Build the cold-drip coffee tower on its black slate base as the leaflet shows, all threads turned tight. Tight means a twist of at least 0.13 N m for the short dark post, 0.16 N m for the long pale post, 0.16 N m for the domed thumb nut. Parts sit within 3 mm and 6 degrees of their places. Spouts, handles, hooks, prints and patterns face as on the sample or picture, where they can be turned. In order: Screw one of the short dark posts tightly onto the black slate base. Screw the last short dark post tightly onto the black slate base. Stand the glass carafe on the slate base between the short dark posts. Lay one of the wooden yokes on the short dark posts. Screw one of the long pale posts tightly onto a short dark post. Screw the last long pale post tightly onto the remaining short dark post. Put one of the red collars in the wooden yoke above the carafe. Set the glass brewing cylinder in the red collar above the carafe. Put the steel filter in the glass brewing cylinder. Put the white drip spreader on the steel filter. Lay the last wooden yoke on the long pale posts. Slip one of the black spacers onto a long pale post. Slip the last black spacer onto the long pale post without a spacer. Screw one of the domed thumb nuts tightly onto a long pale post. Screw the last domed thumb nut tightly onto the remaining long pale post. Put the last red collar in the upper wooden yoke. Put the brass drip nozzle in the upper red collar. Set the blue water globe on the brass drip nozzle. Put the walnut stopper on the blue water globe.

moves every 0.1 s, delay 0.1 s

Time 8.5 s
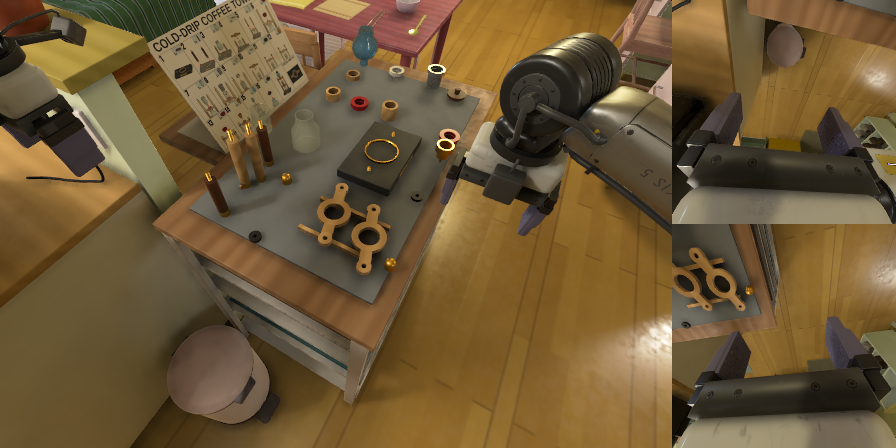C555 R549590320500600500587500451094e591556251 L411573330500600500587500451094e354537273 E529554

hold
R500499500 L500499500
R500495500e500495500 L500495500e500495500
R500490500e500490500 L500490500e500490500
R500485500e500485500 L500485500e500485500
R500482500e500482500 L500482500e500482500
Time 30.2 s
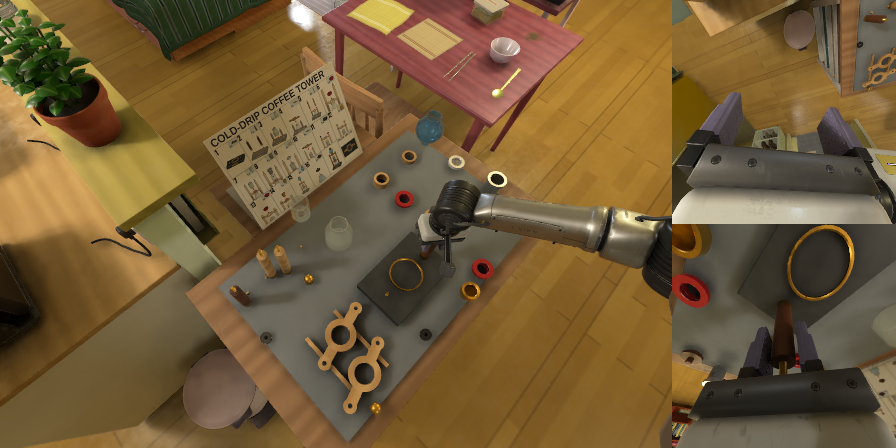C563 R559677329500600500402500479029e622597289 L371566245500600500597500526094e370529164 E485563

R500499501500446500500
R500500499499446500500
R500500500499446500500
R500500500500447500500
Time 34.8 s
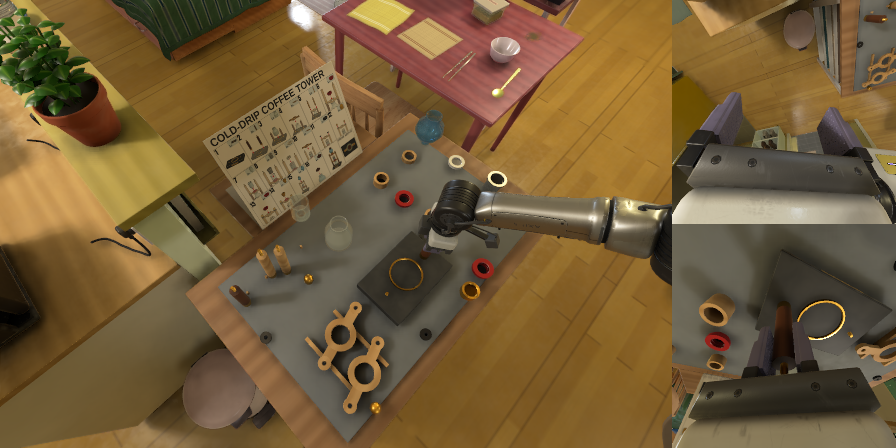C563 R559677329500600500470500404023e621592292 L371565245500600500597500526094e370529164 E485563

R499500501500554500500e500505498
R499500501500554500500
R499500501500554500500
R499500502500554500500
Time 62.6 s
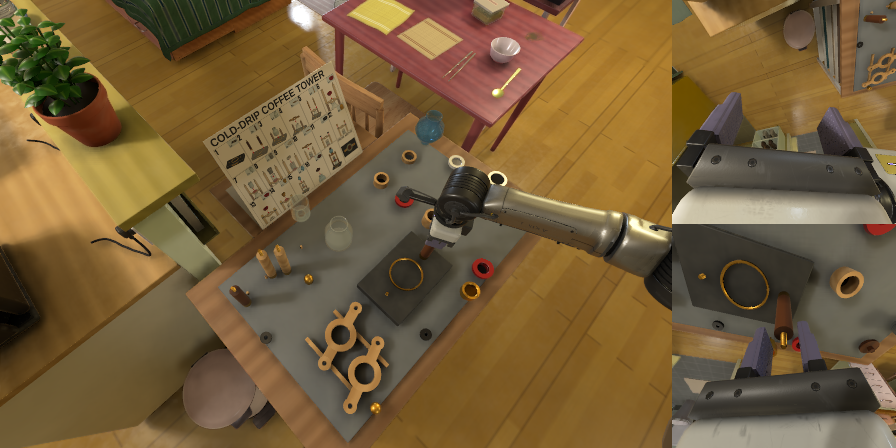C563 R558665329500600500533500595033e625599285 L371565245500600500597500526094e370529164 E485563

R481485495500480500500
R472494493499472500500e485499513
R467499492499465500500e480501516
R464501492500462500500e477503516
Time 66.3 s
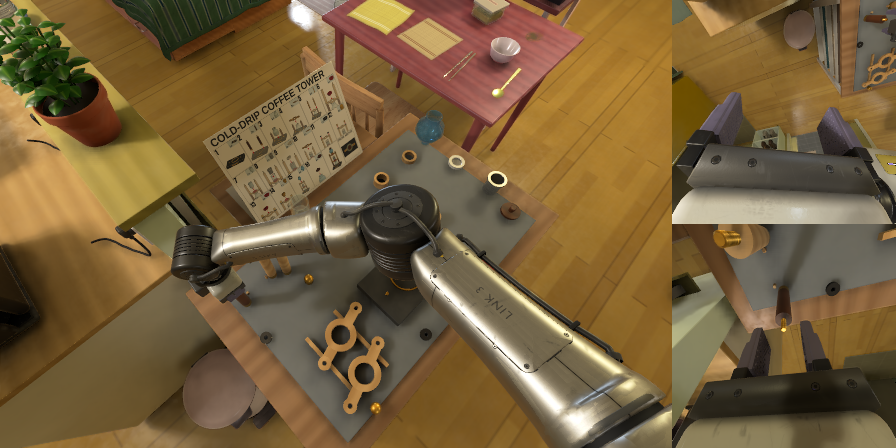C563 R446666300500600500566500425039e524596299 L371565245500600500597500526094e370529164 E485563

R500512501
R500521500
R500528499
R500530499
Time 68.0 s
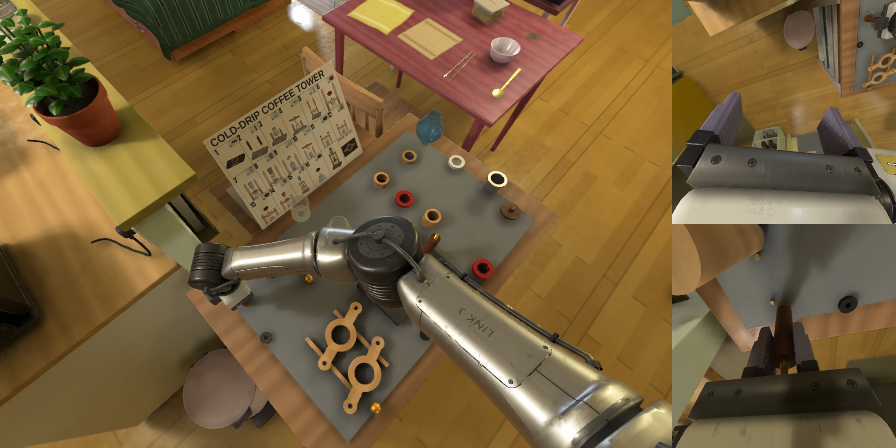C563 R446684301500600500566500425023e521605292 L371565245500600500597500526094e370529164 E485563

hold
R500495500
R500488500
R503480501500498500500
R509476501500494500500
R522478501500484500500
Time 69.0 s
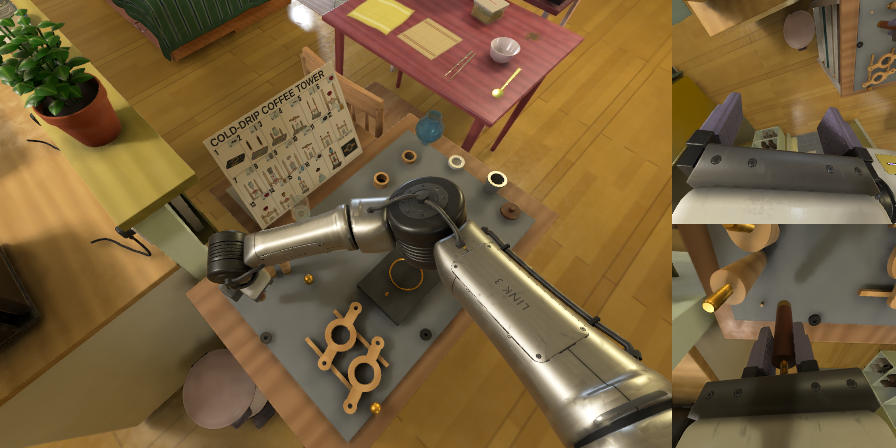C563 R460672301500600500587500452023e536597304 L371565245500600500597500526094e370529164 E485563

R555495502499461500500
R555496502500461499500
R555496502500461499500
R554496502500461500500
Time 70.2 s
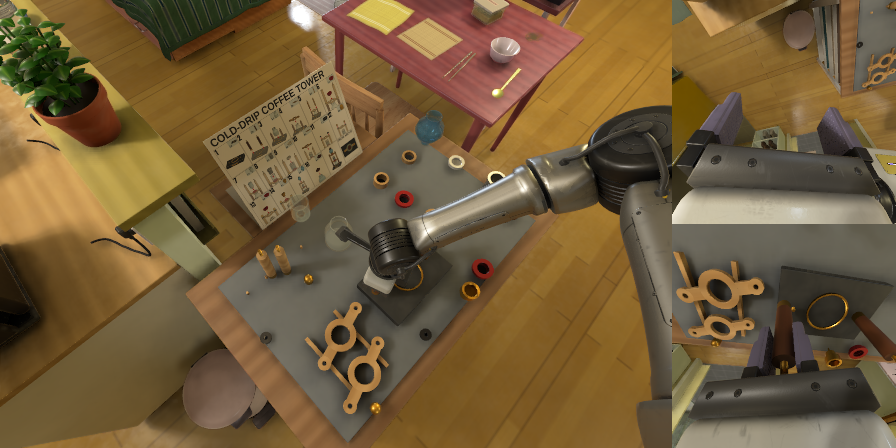C563 R527667304500600500541500591023e594574310 L371565245500600500597500526094e370529164 E485563

R510511500500493499500
R503508500
hold
hold
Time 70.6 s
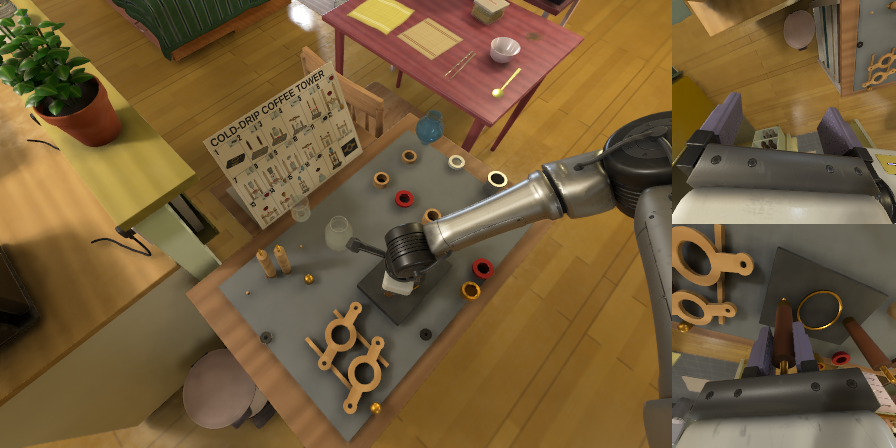C563 R533671304500600500527500596023e597574309 L371565245500600500597500526094e370529164 E485563

hold
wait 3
R499503500
R499507500
R499509500
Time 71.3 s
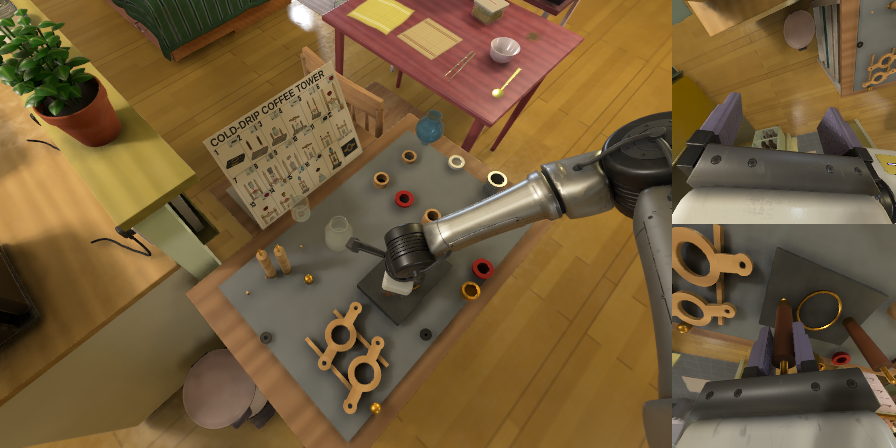C563 R533671304500600500527500596023e597575309 L371565245500600500597500526094e370529164 E485563

R500509500
R500508500
R501507500
hold
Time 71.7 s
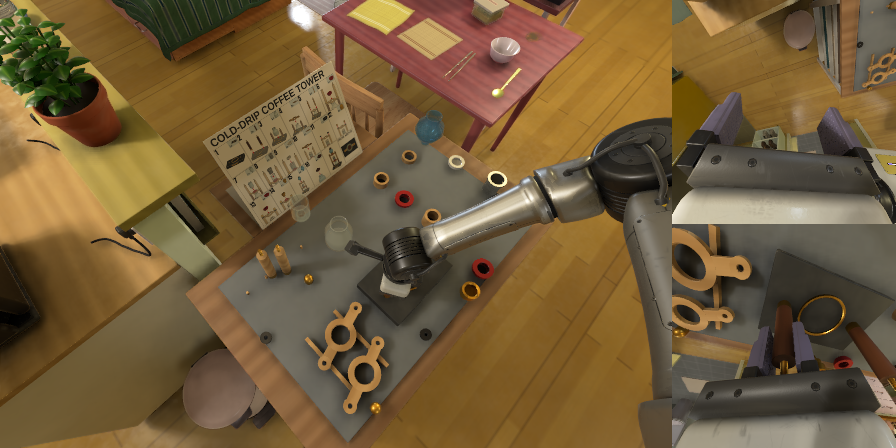C563 R533675304500600500527500596023e596578309 L371565245500600500597500526094e370529164 E485563

R500501500
hold
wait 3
R500501500500503500500
R500500500500522500500
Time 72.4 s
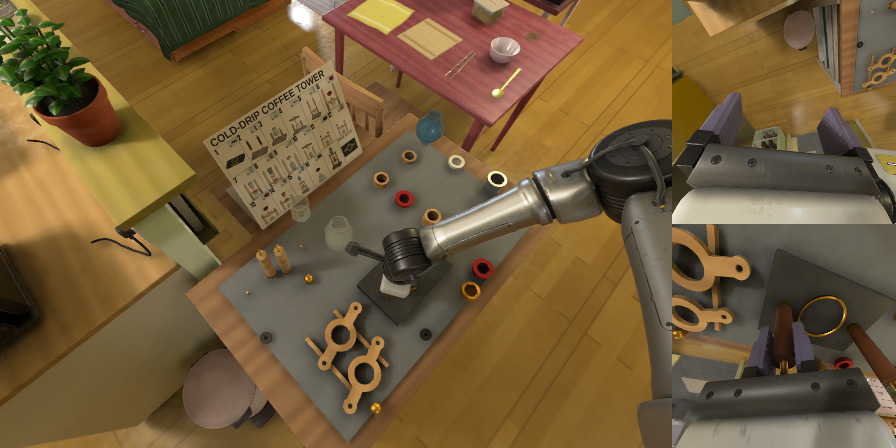C563 R533676304500600500528500596023e596578309 L371565245500600500597500526094e370529164 E485563

R500501500500543500500
R500501500500553500500
R500501500500554500500e511513493
R500501500500555500500
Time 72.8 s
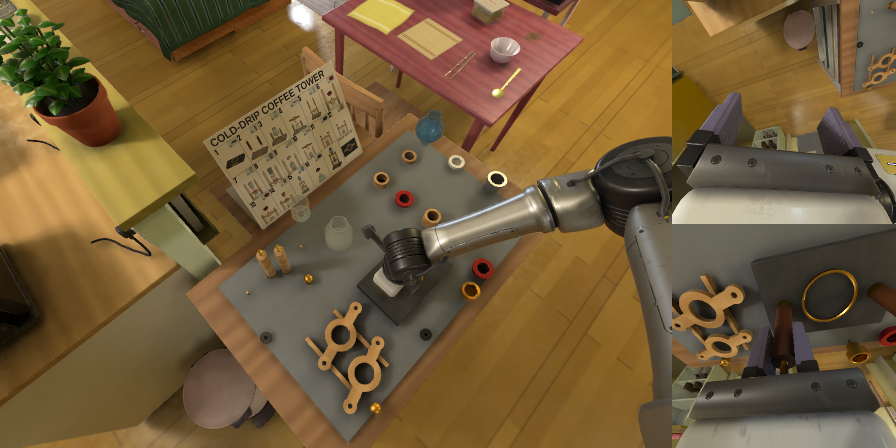C563 R533676304500600500578500563023e599582307 L371565245500600500597500526094e370529164 E485563

R500500500500555500500
R500500500500555500500
R499500500500555500500
R499501500500554500500e506512493
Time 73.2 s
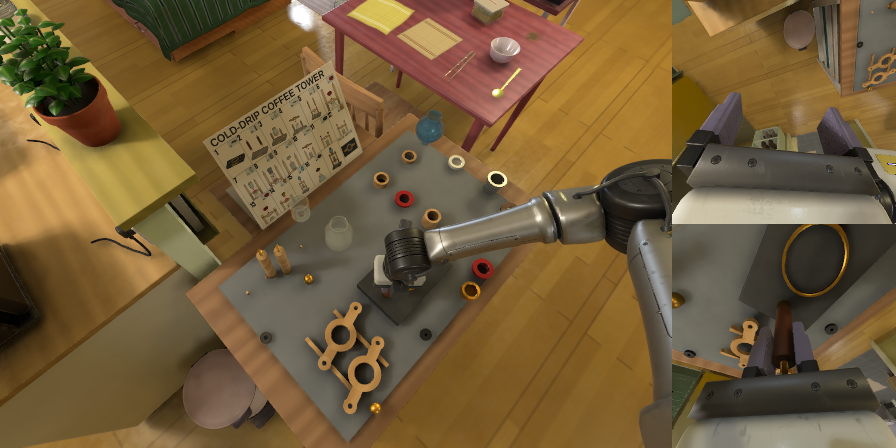C563 R533676304500600500599500487023e604589304 L371565245500600500597500526094e370529164 E485563

R499501500500554500500
R499501500500555500500
R499501500500555500500
R499500500500554500500
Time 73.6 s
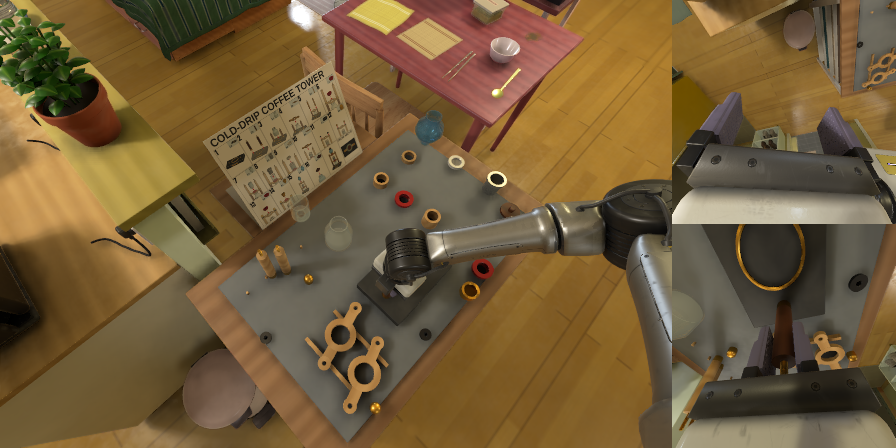C563 R533676304500600500559500419023e606594300 L371566245500600500597500526094e370529164 E485563

R499500500500554500500e502511494
R499500500500555500500
R499500500500555500500
R499500500500555500500
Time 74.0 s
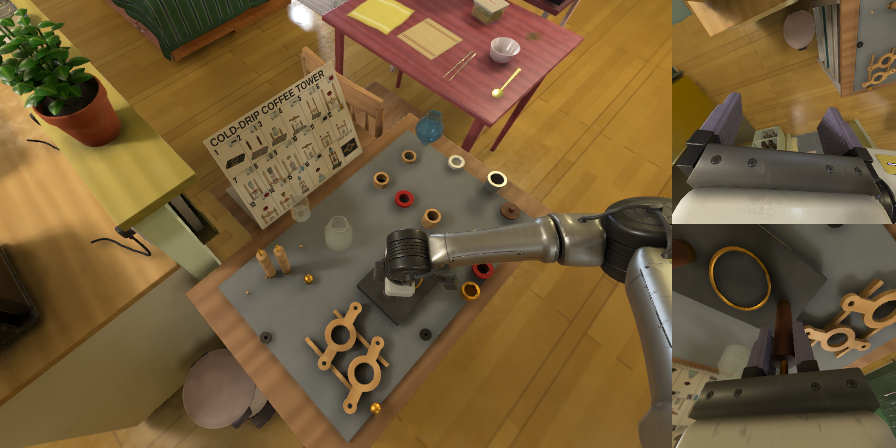C563 R533676304500600500483500401023e609599297 L371565245500600500597500526094e370529164 E485563

R499501501500554500500
R499501501500554500500e501512493
R499501501500555500500
R499500501500555500500
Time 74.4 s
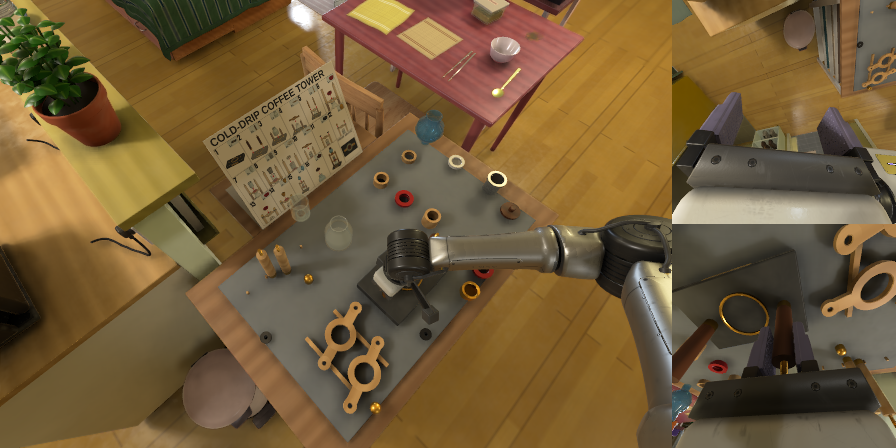C563 R533676304500600500417500444023e610605293 L371565245500600500597500526094e370529164 E485563

R499500501500555500500
R499500501500554500500
R499500501500554500500e500511491
R499500501500555500500
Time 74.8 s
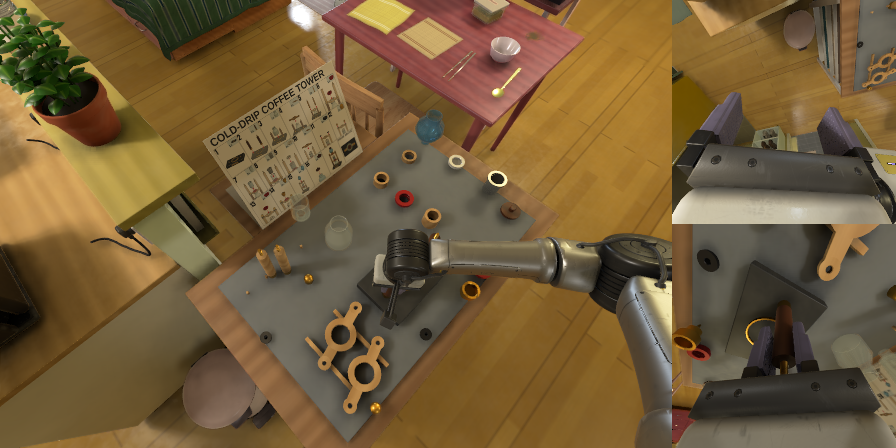C563 R533676304500600500402500521023e611611289 L371565245500600500597500526094e370529164 E485563

R499501501500555500500
R500501501500555500500
R500501501500551500510e500512491
R500501501500532500506
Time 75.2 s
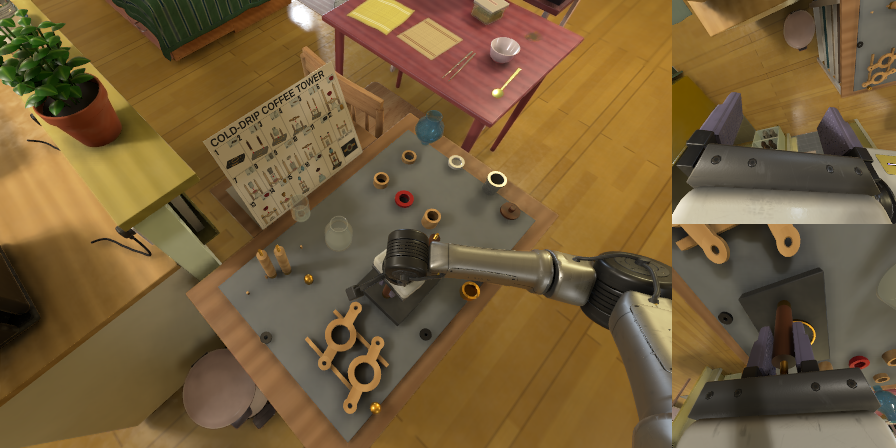C563 R533676304500600500447500585023e611617284 L371566245500600500597500526094e370529164 E485563

hold
hold
R500501500500500500500
hold
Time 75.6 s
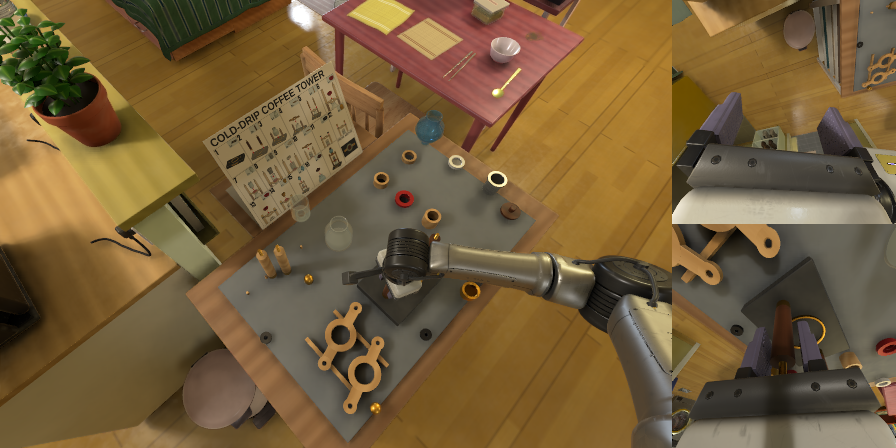C563 R533676304500600500464500593031e611618283 L371565245500600500597500526094e370529164 E485563

R499500500500496500500
R499499500500477500500
R500499500500458500500
R501500500500448500500
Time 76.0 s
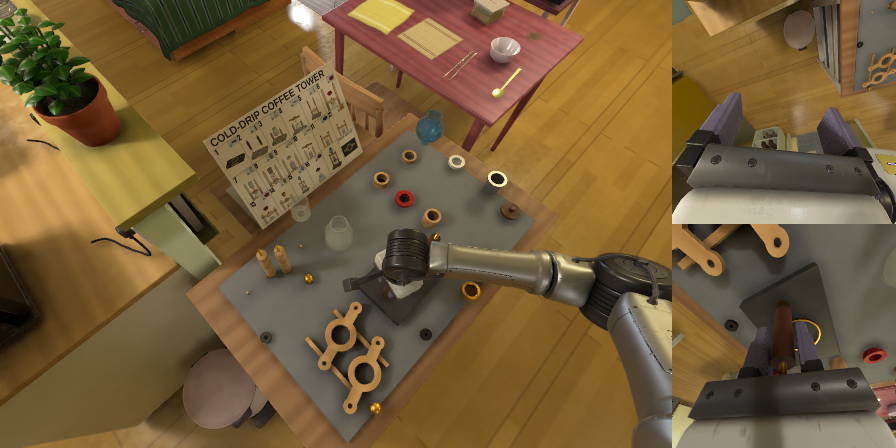C563 R533676304500600500445500583029e611618284 L371565245500600500597500526094e370529164 E485563

R500500500499447500500
R500500500499447500500e500484512
R500500500500446500500
R501500500500446501500
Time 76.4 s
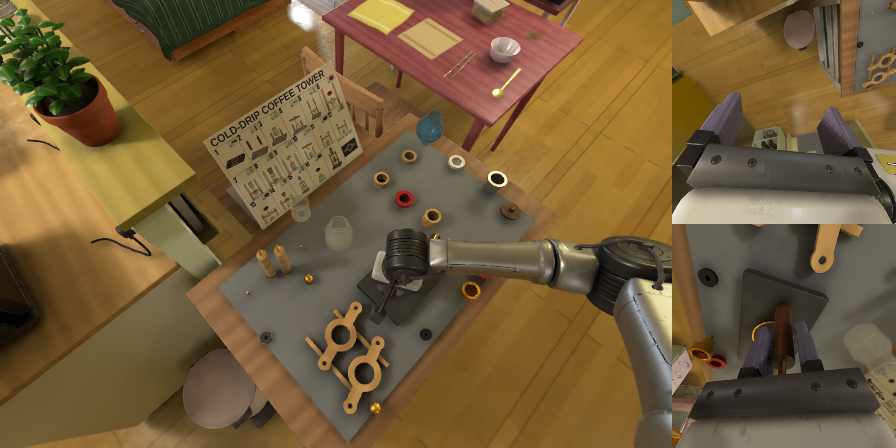C563 R533676304500600500402500520029e611612288 L371565245500600500597500526094e370529164 E485563

R500500500500446501500
R500500500500446500500
R499500500500447500500e496486511
R500500500500447500500
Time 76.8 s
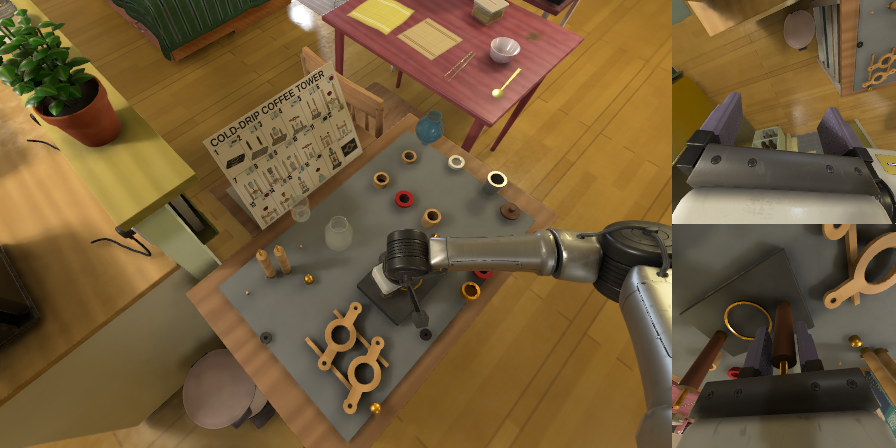C563 R533677304500600500417500444029e610607292 L371565245500600500597500526094e370529164 E485563

R501499500500446500500
R500500499500446500500
R499500500500446500500
R500500500500447500500e495486510
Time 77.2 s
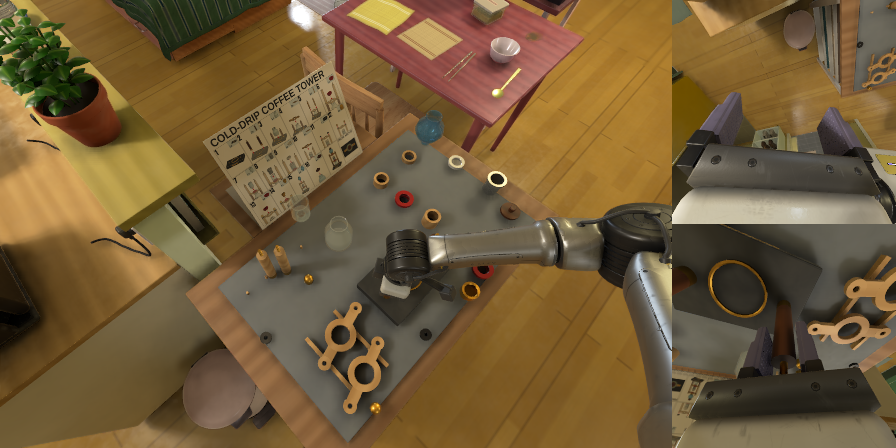C563 R533677304500600500482500402029e609601296 L371565245500600500597500526094e370529164 E485563

R500500500500447500500
R500499501500446500500
R500500500500446500500
R500500500500446500500
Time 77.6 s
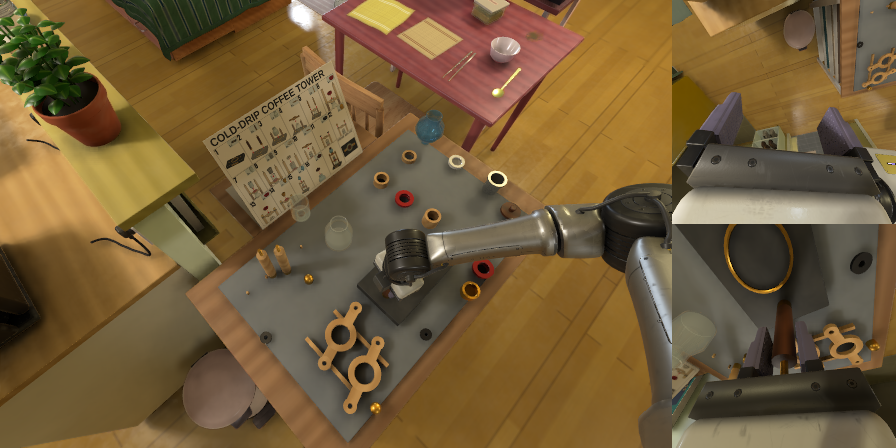C563 R533676304500600500557500418029e607596300 L371565245500600500597500526094e370529164 E485563

R500500500500446500500e492485509
R500500500500447500500
R500500500500447499500
R500500500500446499500
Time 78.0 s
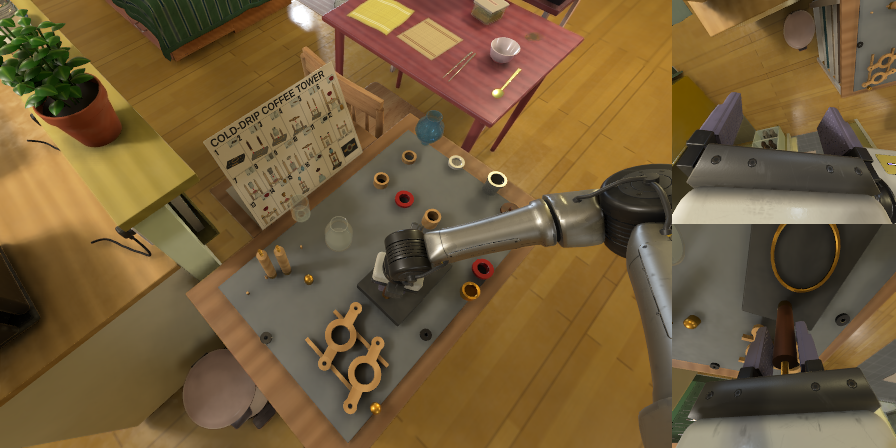C563 R533677304500600500599500483029e604590303 L371565245500600500597500526094e370529164 E485563

R500499501500446500500
R500499500499447500500e490485508
R500500499499447500500
R500500500500446500500
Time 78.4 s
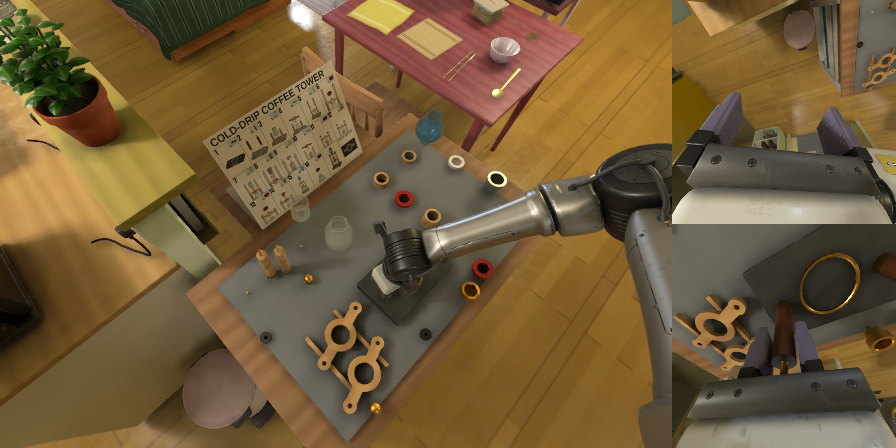C563 R533676304500600500581500558029e600584306 L371565245500600500597500526094e370529164 E485563

R501500500500446500500e487484508
R500500500500447500500
R499500500500450500500
R500500500500468500500
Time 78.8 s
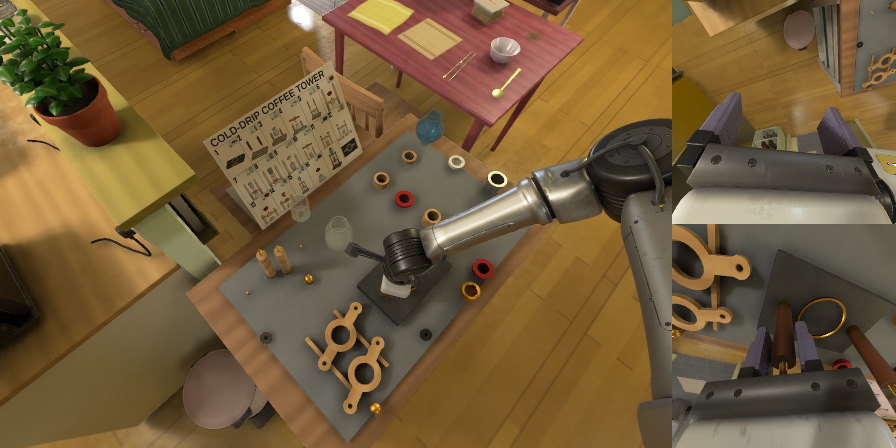C563 R533676304500600500516500599029e595578309 L371565245500600500597500526094e370529164 E485563

R500500501500488500500
hold
R500500499500500500488
hold
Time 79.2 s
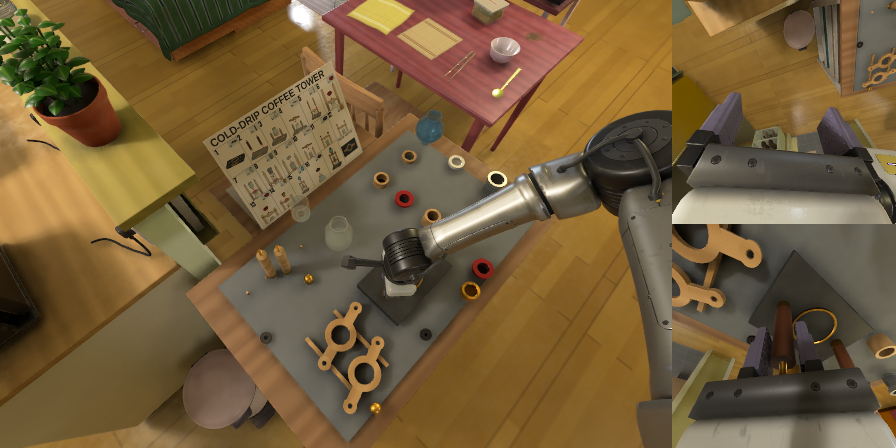C563 R533676304500600500496500600029e593576310 L371565245500600500597500526094e370529164 E485563

hold
hold
hold
hold
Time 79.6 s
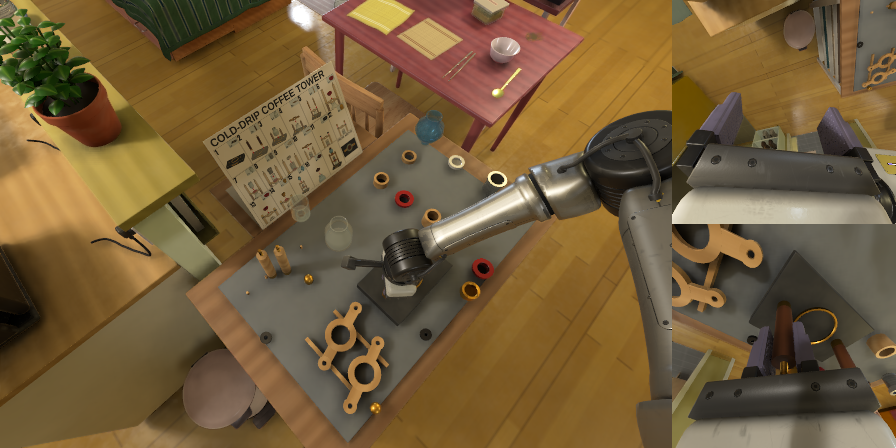C563 R533676304500600500496500600023e593576310 L371565245500600500597500526094e370529164 E485563

R500500500500501500493
R500500500500501500504
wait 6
R500500500500522500500
R500500500500544500500
